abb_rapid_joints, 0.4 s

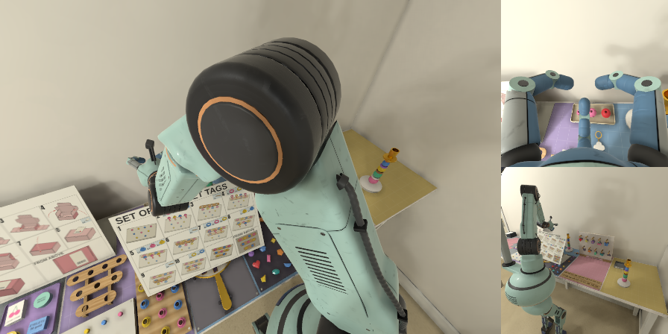R joints -35 23 120 36 -43 110, 569 288 1123, 93 18 -33, -7 -77 -64, 34, tips 0 -25 133, 22 12 133, -21 12 132. Torso joints 310. Base. Head -25 47. Camera 42 176 1562, 62 -29 -73, -42 -91 0
MoveAbsJ [-35.2,22.7,119.9,35.6,-43.3,109.9], vmax, fine, tool0;
g_MoveTo 34.0;
Set_thumb [0.0,-25.4,132.5];
Set_index [21.8,12.4,132.8];
Set_middle [-21.3,12.2,132.5];
Set_torso [309.7];
Set_base [0.0,0.0,0.0];
Set_head [-25.0,47.0];

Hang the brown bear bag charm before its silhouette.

MoveAbsJ [-27.9,21.0,118.7,27.8,-23.1,89.0], vmax, fine, tool0;
Set_thumb [0.0,-25.3,132.5];
Set_index [21.8,12.5,132.7];
Set_middle [-20.6,11.8,132.5];
Set_base [0.0,-0.2,0.0];
